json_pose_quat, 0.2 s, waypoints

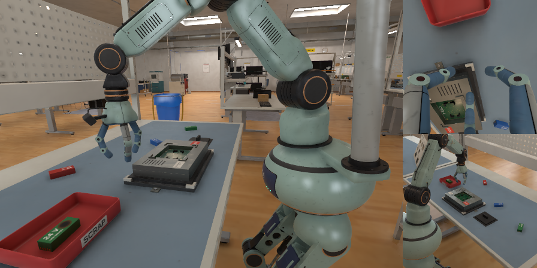R 513 129 960, 0 0 -100, 57 -82 0, 64, tips 0 -39 146, 35 20 146, -34 20 146. Base. Camera 271 679 1169, 3 -96 -27, -100 -3 -2
{"arm": {"position": [0.513, 0.129, 0.960], "rotation": [0.002, -0.954, -0.300, 0.000], "gripper": 0.064, "thumb": [0.000, -0.039, 0.146], "index": [0.035, 0.020, 0.146], "middle": [-0.034, 0.020, 0.146]}, "base": [0.000, 0.000, 0.000]}

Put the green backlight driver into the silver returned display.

{"arm": {"position": [0.497, 0.069, 0.960], "rotation": [0.002, -0.964, -0.267, 0.004], "thumb": [0.000, -0.040, 0.146]}}
